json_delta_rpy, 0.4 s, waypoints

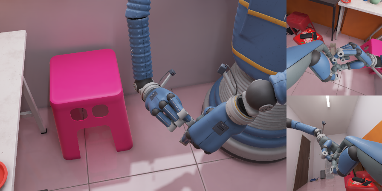R 684 -112 685, 18 95 -25, 58 10 81, 0, tips 30 56 176, 33 90 179, 11 71 107, -19 67 95. L 676 -111 678, -45 -40 -80, -89 19 41, 6, tips 29 -51 176, 33 -95 179, 11 -71 109, -18 -66 97. Camera 1289 95 1573, -53 -37 -76, -56 83 -1

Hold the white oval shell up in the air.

{"right": {"position": {"x": 0.1, "y": 0.2, "z": 0.1}, "thumb": {"thumb_x": 0.9, "thumb_y": 2.9, "thumb_z": -1.0}, "index": {"index_x": 0.4, "index_y": -2.6, "index_z": -1.2}, "middle": {"middle_x": 0.0, "middle_y": 0.1, "middle_z": 0.0}, "ring": {"ring_x": 0.0, "ring_y": 0.0, "ring_z": -0.1}}, "left": {"position": {"x": -0.2, "y": -0.1, "z": -0.2}, "grip": 0.02, "thumb": {"thumb_x": 0.7, "thumb_y": -2.4, "thumb_z": -0.8}, "index": {"index_x": 0.4, "index_y": 2.8, "index_z": -0.9}, "middle": {"middle_x": 0.0, "middle_y": 0.0, "middle_z": -1.0}, "ring": {"ring_x": 0.0, "ring_y": 0.0, "ring_z": -0.1}}}
